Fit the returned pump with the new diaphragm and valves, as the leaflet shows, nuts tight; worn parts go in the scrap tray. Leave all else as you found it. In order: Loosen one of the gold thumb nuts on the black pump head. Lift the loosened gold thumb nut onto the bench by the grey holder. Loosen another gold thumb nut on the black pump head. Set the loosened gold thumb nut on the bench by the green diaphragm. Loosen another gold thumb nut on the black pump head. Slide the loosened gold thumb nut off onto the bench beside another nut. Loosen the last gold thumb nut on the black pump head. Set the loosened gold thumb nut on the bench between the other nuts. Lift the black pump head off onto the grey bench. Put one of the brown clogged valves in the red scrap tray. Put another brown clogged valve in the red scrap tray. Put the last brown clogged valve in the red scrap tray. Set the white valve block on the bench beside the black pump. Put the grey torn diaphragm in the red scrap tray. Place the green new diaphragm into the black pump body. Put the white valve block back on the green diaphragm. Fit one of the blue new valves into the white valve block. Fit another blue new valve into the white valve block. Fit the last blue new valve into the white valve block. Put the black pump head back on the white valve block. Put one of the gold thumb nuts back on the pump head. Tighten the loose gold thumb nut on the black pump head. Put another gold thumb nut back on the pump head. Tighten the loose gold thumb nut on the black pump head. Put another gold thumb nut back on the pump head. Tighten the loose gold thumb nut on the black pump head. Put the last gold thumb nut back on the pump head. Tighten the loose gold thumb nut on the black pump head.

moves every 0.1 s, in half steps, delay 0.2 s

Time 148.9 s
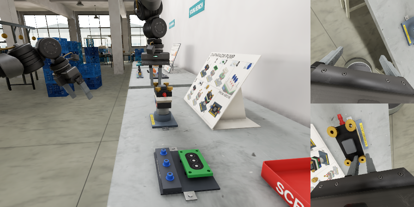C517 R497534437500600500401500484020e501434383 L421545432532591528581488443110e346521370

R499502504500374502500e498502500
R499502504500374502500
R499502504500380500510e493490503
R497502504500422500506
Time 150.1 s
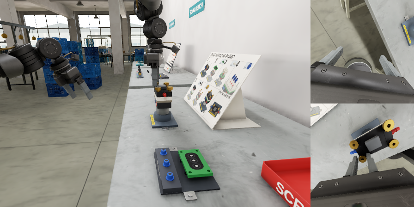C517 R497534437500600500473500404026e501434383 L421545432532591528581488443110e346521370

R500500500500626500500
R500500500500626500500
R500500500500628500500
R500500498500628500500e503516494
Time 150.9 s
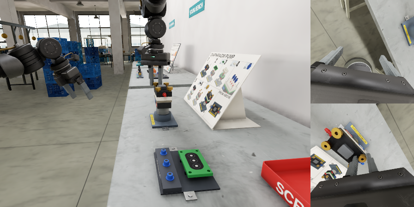C517 R497535437500600500412500548026e502443381 L421545432532591527581488443110e346521370

R500500500500628500500e498502502
R500500500500626500500e500500498
R500500500500628500500e500496498
R500500500500626500500
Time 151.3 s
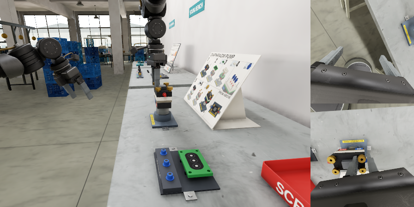C517 R497535437500600500482500598026e501443381 L421545432532591527581488443110e346521370

R500498500500626500500e498500502
R498500498500628500500e500500502
R500498500500628500500e500496502
R500500500500626502500e500498498
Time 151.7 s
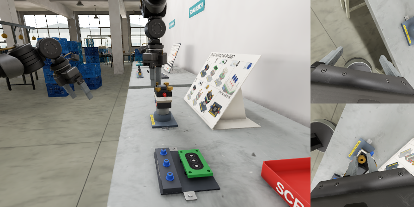C517 R497535438500600500566500575026e501444381 L421545432532591527581488443110e346521370

R500500500500628500500e498500500
R500500500500628500500e500498498
R498500500500628500500
R500498500500628500500
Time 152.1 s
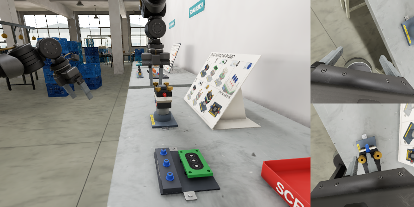C517 R497534438500600500600500495026e501443381 L421545432532591527581488443110e346521370

R500500498500620500474e499516496
R502500498500576500500
R500500500500530500500
hold
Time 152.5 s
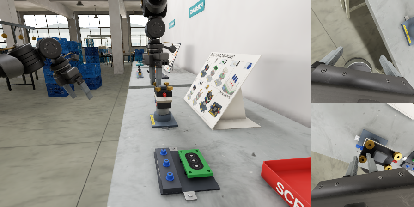C517 R497534438500600500560500420026e501446381 L421545432532591527581488443110e346521370

hold
hold
R498500502500450500500
R498500502500400500500
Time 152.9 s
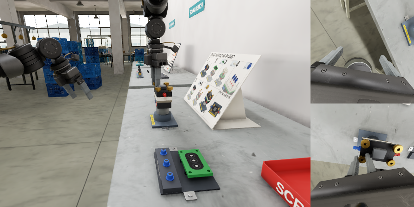C517 R497534437500600500548500412020e501446381 L421545432532591527581488443110e346521370

R498500500500374500500
R500500500500372500500e506474501
R500500500500372500500
R500500500500372500500
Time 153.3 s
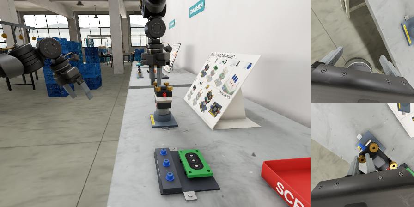C517 R497534437500600500592500461020e501444381 L421545432532591527581488443110e346521370

R500500500500374500500
R500500500500374500500e494466509
R502500500500374500500
R502500500500374500500e495478505
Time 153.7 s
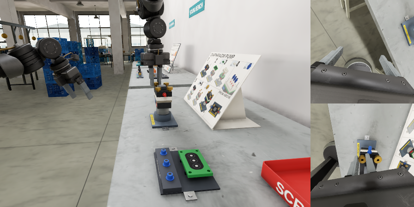C517 R497534437500600500588500548020e501438382 L421545432532591528581488443110e346521370

R502500500500372500500e500496502
R504500501500372500500e500500500
R504500501500374500500e498498500
R504500503500374498500e496498501
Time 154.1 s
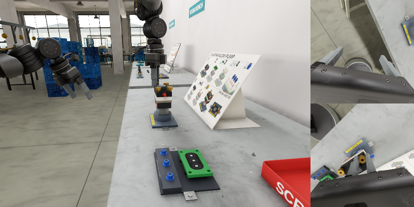C517 R497534437500600500517500599020e501434383 L420545432532591527581488443110e346521370

R504500503500372498500e498502500
R504500503502374500500e504502499
R503500505502374500500e504504499
R503500505502374500500e502502500
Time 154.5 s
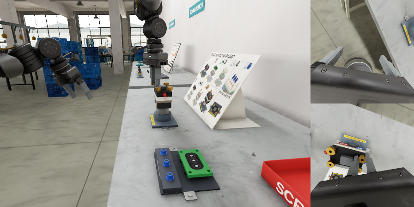C517 R497534437500600500433500575020e500434383 L421545432532591528581488443110e346521370

R501500504502372500500e500498500
R501500504502372500500e500496500
R501500504502372500500e502500500
R501500504502374500500e502500500
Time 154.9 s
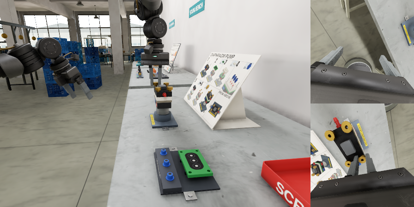C517 R497534437500600499400500495020e501434383 L421545432532591528581488443110e346521370

R499500504502374500500e502500500
R499500504502374500500e502502500
R499500504500372500500
R499500504500382500510
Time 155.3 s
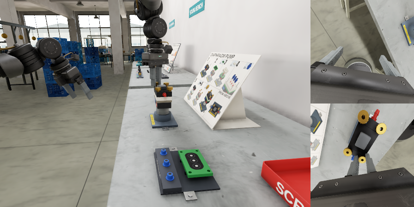C517 R497534437500600500441500419020e500433383 L421545432532591527581488443110e346520370

R497500504500422500506
R498500502500468500500
R500500500
R502500500500508500500
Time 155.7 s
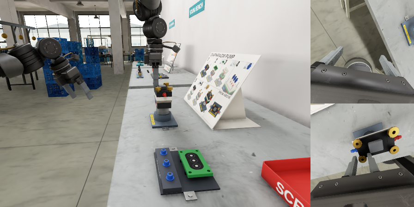C517 R497534437500600500505500400030e499431384 L421545432532591527581488443110e346520370

R500498500500546500500
R498500500500588500500
R500500500500610500500
R502500500500616500500
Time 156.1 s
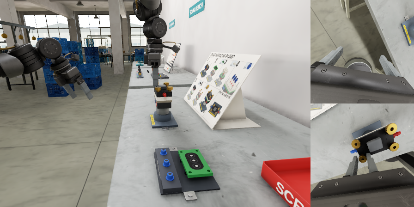C517 R497534437500600500486500401026e499431384 L421545432532591527581488443110e346520370

R502500498500616500500
R500500498500614500500
R500500500500614500500
R498500500500614500500
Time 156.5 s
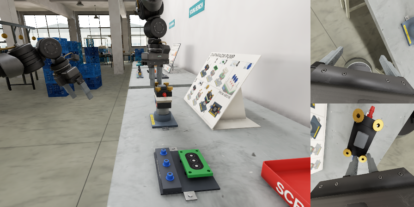C517 R497534437500600500418500442026e501437383 L421545432532591527581488443110e346520370

R500500500500616500500
R500500500500616500500
R500500500500616500500e502510498
R500500498500616500500
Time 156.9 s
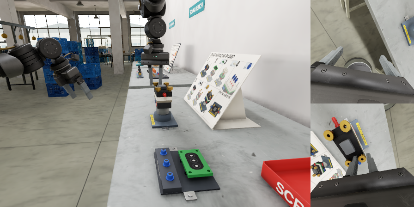C517 R497534438499600500402499520026e501441382 L421545432532591527581488443110e346520370

R500500500500614498500e502500498
R500500500498614500500e496496501
R498498502500614500500e497492504
R500500500500616500500
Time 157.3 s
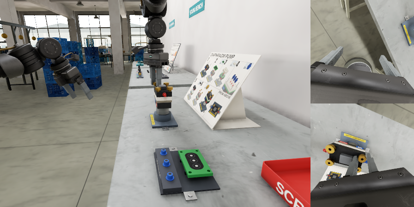C517 R497534437500600500447500585026e502443381 L421545432532591527581488443110e346521370

R500500498500616500500e500502502
R500502498500614500500e500498500
R500498500500616500500e500494502
R498500500500608500474
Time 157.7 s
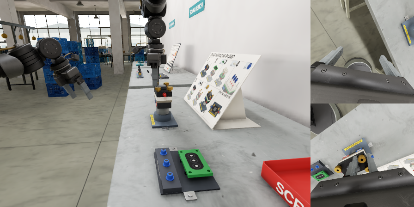C517 R497534437500600500525500597026e502443381 L421545432532591527581488443110e346521370

R498500500500570500500
R502500502500528500500
hold
hold
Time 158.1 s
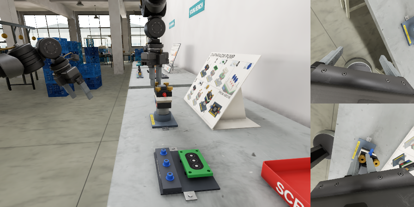C517 R497534437500600500576500564021e501444381 L421545432532591527581488443110e346521370

hold
R502500502500450500500
R502500502500402500500
R502498502500376500500e501470504
R502498502500374500500
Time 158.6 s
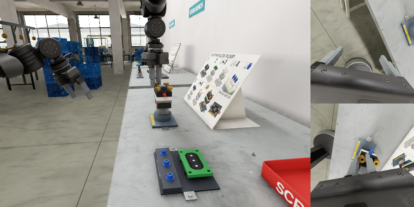C517 R497534437500600500570500572020e501443381 L421545432532591528581488443110e346521370

R502498502500374500500
R502498502500374500500
R502498502500374500500
R502496502500372500500
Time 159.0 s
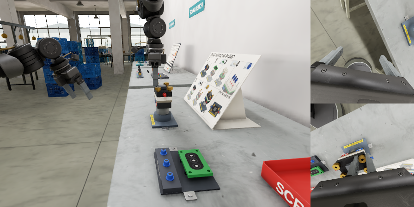C517 R497534437500600500491500600020e501438382 L421545432532591528581488443110e346521370

R502496502500374500500e497482504
R502496502500374500500e500494502
R502496502500374500500e500500502
R502496502500374500500e498496500
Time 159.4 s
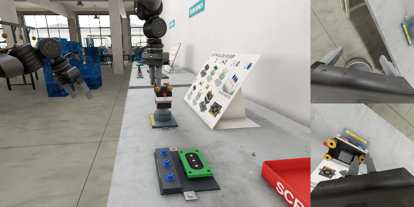C517 R497534437500600500418500557020e501434383 L421545432532591527581488443110e346521370

R499494504502374500500e502496500
R499494504502376500500e502492500
R499494504500374500500e498498500
R500496502500376500500e498496500
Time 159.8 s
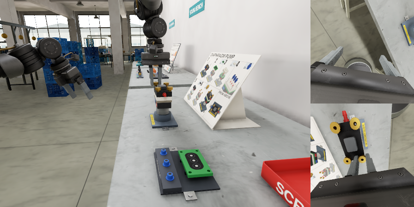C517 R497534437500600500404500473020e501433383 L421545432532591527581488443110e346521370

R500498500500374500500e502498500
R500498500500384500500
R500500498500424500500
R500500498500470500500
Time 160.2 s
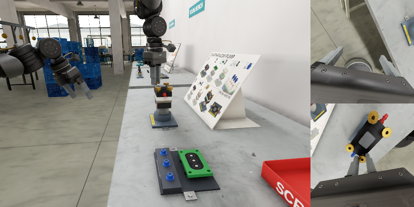C517 R497533438500600500459500409020e501432383 L421545432532591527581488443110e346521370

hold
hold
R503474494500510500500
R507450483500526500500
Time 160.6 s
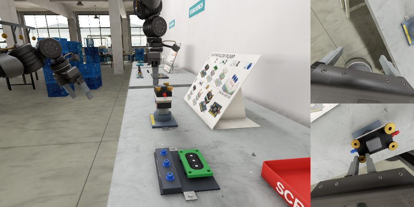C517 R497533437500600500492500400020e500431384 L421545432532591527581488443110e346521370

R516448458500560500500
R523464433500594502500
R532480418500616502500
R536492417500622502500
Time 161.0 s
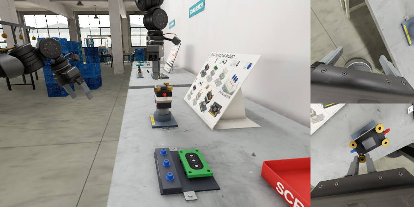C517 R498526434501600500472500404020e507426380 L421545433532591527581488443110e346521370

R534506417500622502500
R530520418500622500500
R530538418500624500500e555542433
R530558418500622500500
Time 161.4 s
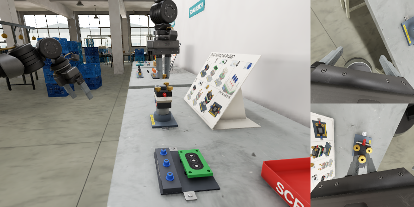C517 R505524417500600501410500456020e525428366 L421545432532591527581488443110e347521370

R531582420500616502500
R528600426500608502500
R529608432500602500500
R527610434500598500500
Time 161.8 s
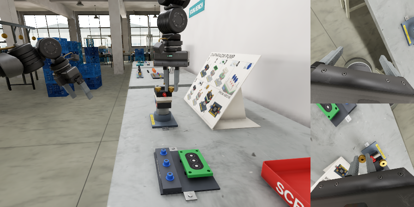C517 R512535401500600501408500539020e535439351 L421545432532591527581488443110e346520370

R522608437500592500500
R521600441500586500500
R517576452500568498500e499550463
R514548468500546498500
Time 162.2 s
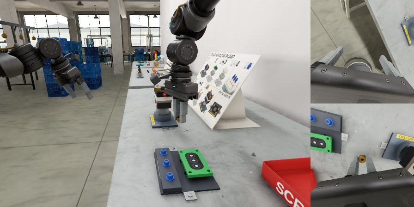C517 R517557387500600500455500589020e537456339 L421545432532591527581488443110e346520370

R505524487500522500500
R501512496500508500510
hold
hold
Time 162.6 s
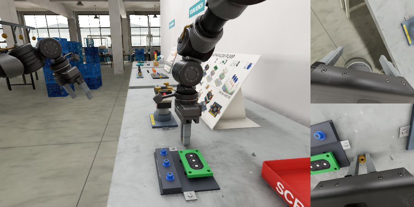C517 R520569380500600500489500599020e537464333 L421545432532591527581488443110e346521370

hold
hold
hold
hold
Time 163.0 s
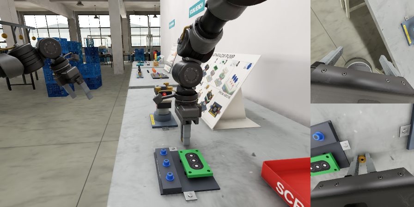C517 R520569380501600500490500599020e537464333 L421545432532591527581488443110e346521370

hold
hold
hold
R500470502500504500500
R497442507500516500500
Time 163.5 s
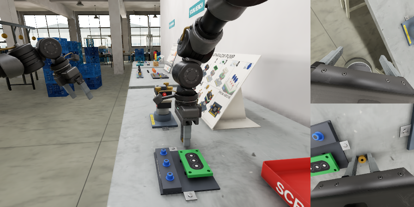C517 R520570380501600500490500599030e537464333 L421545432532591527581488443110e346521370

R495418528500554500497
R488414544500594500500
R485410558500618500500e495472538
R483410560500624502500e494450552
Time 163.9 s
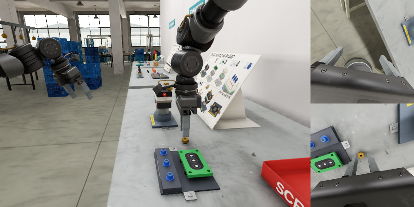C517 R520560382501600500506500600030e539460333 L421545432532591527581488443110e346521370

R482408562500626502500e493418568
R485410560498626502500e488402573
R485418560498628500500e481402570
R485424560500628500500e476418561
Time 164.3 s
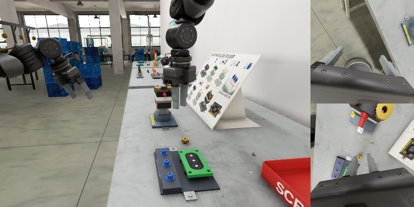C517 R516542394500600501579499562027e538450342 L421545432532591527581488443110e346521370

R485440558500628500500e472440554
R485456558500626502500e469472547
R485484558500624502500
R486510554500612500500
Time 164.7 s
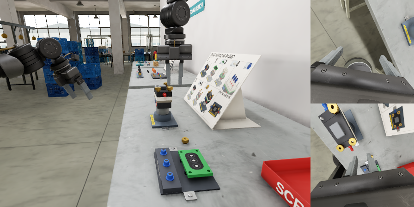C517 R513526406501600500597499477027e534433355 L421545432532591527581488443110e346521370

R489542535500576500500
R497556518500538500500
R499552504
R500534500502502498472
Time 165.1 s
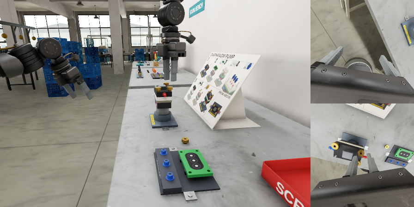C517 R510527417500600499556499417027e526437363 L421545432532591527581488443110e346520370

R500516498502500498500
hold
hold
hold
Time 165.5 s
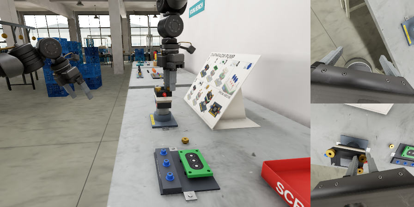C517 R510535417500600500551500414021e524443364 L421545432532591528581488443110e346520370

hold
R500500500500450500500e501484504
R500500500500400500500
R500500500500376500500
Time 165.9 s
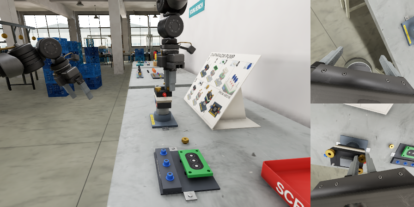C517 R510535417500600500551500414020e525443363 L421545432532591527581488443110e346520370

R500500500500374500500e496472511
R500500500500372500500
R500500500500372500500
R500500500500372500500e492468513
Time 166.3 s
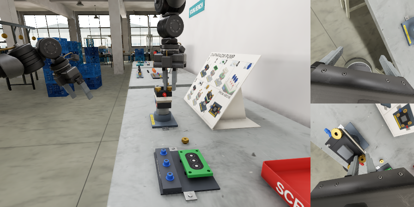C517 R510535417500600500597500474020e524437365 L421545432532591527581488443110e346521370

R500500500500372500500
R500500500500372500500
R500500500500372500500
R500500500500372500500e497492506
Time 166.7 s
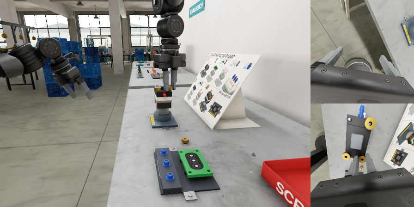C517 R510535417500600500580500560020e523431367 L421545432532591527581488443110e346521370

R500500500500374498500e500498502
R500500500500374500500e500502500
R500500500500374500500e500502500
R500498502500372500500e500502500
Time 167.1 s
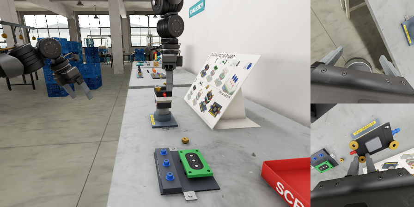C517 R510535417500600500503500600020e522428369 L421545432532591527581488443110e346521370

R500498502500372500500e498498500
R500498502500372500500e498496502
R500498502500374500500e500500502
R500498502500374500500e503502496
